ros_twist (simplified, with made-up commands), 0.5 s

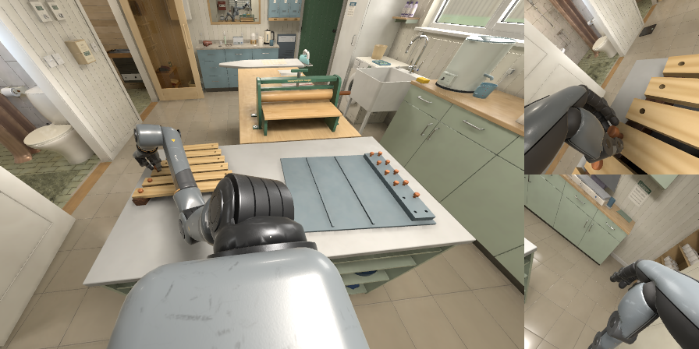R 586 -68 339, 0 0 -100, 100 0 0, 96, tips 17 -13 122, 29 106 123, 6 107 125, -18 107 121. L -331 695 77, 1 -1 -100, 83 -55 1, 19, tips 16 -29 124, 25 -65 124, 6 -64 125, -13 -42 59. Base. Head 83 45. Camera 60 81 587, 9 71 -70, 99 -12 0

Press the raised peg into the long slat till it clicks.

right_twist: {linear: {x: 0.000, y: 0.000, z: 0.000}, angular: {x: 0.00, y: 0.00, z: 0.00}}
right_gripper: {position: 0.096}
right_thumb: {thumb_x: 0.000, thumb_y: 0.000, thumb_z: 0.000}
right_index: {index_x: 0.000, index_y: 0.000, index_z: 0.000}
right_middle: {middle_x: 0.000, middle_y: 0.000, middle_z: 0.000}
right_ring: {ring_x: 0.000, ring_y: 0.000, ring_z: 0.000}
left_twist: {linear: {x: 0.002, y: 0.010, z: 0.050}, angular: {x: 0.02, y: 0.00, z: 0.00}}
left_gripper: {position: 0.009}
left_thumb: {thumb_x: 0.002, thumb_y: -0.011, thumb_z: 0.000}
left_index: {index_x: 0.001, index_y: 0.007, index_z: 0.000}
left_middle: {middle_x: 0.000, middle_y: 0.014, middle_z: 0.000}
left_ring: {ring_x: 0.001, ring_y: 0.000, ring_z: 0.009}
cmd_vel: {linear: {x: 0.000, y: 0.000}, angular: {z: 0.000}}
head: {pan: 0.00, tilt: 0.00}
